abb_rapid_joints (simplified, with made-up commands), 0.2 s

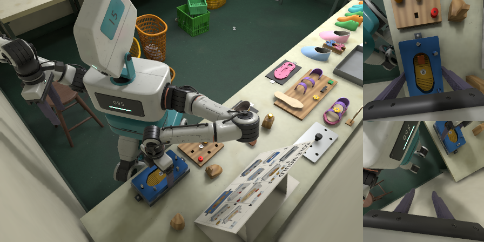R joints 150 36 -99 99 -37 108 -43, 300 -150 308, 0 0 -100, 94 35 0, 57. L joints 124 58 -110 136 109 -84 44, 303 210 45, 0 0 -100, 50 87 0, 114. Torso joints 209. Base. Camera 717 455 954, -60 -20 -77, -28 96 -4
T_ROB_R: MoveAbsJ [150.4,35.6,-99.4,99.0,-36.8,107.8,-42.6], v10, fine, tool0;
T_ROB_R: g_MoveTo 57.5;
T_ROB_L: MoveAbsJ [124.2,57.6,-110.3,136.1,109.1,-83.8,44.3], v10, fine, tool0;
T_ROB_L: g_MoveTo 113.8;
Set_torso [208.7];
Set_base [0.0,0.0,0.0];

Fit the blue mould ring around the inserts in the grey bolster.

T_ROB_L: MoveAbsJ [124.1,57.6,-110.2,136.1,109.0,-83.8,44.3], v10, fine, tool0;
T_ROB_L: g_MoveTo 127.8;
Set_base [-0.1,-0.1,0.0];
